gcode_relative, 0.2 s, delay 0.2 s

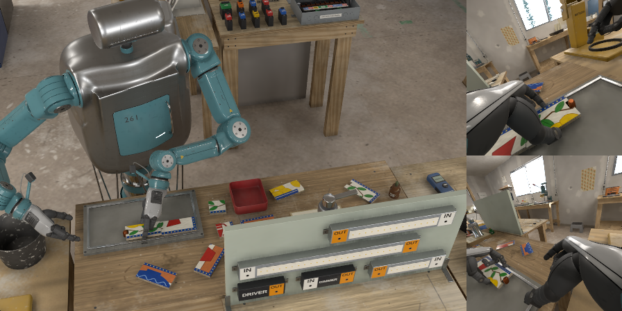R 360 -345 114, 7 76 -64, 100 -10 0, 50, tips 15 2 124, 15 91 126, 6 43 74. L 401 -142 29, -4 -37 -93, -93 35 -10, 32, tips 18 -14 124, 15 -78 125, 6 -45 62. Base. Camera 1553 -500 1381, -64 38 -67, 52 86 -1

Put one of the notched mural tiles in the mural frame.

T1 G91 G1 X0.0 Y0.0 Z0.0 A0.0 B0.0 C0.0 S50.5
T2 G91 G1 X0.0 Y0.0 Z0.0 A0.0 B0.0 C0.0 S35.3
T2 M100 (thumb) 1.1 2.3 0.0
T2 M100 (index) 0.0 -2.4 0.1
